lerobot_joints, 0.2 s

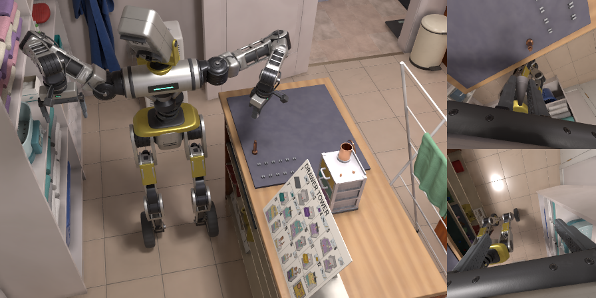R joints 2 137 25 93 -40 105 -159, 319 -336 459, 0 0 -100, 0 -100 0, 110. L joints 73 112 -57 138 118 -99 76, 190 355 225, -14 -15 -98, 72 -69 0, 20. Torso joints 458. Base. Camera 1579 -49 1547, -67 13 -73, 20 98 -1
{"right_j1.pos": 1.6, "right_j2.pos": 136.5, "right_j3.pos": 24.6, "right_j4.pos": 93.4, "right_j5.pos": -39.6, "right_j6.pos": 105.5, "right_j7.pos": -159.3, "right_grip.pos": 100, "left_j1.pos": 72.6, "left_j2.pos": 112.1, "left_j3.pos": -57.0, "left_j4.pos": 137.6, "left_j5.pos": 118.5, "left_j6.pos": -99.3, "left_j7.pos": 75.9, "left_grip.pos": 18, "t1.pos": 458.4, "forward.pos": 0.0, "left.pos": 0.0, "turn_left.pos": 0.0}

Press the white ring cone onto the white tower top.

{"right_j1.pos": 1.9, "right_j2.pos": 136.4, "right_j3.pos": 24.6, "right_j4.pos": 93.6, "right_j5.pos": -39.6, "right_j6.pos": 105.6, "right_j7.pos": -159.2, "right_grip.pos": 100, "left_j1.pos": 72.7, "left_j2.pos": 112.4, "left_j3.pos": -57.0, "left_j4.pos": 137.7, "left_j5.pos": 118.6, "left_j6.pos": -99.3, "left_j7.pos": 75.8, "left_grip.pos": 0, "t1.pos": 458.4, "forward.pos": 45.8, "left.pos": 0.0, "turn_left.pos": -0.1}
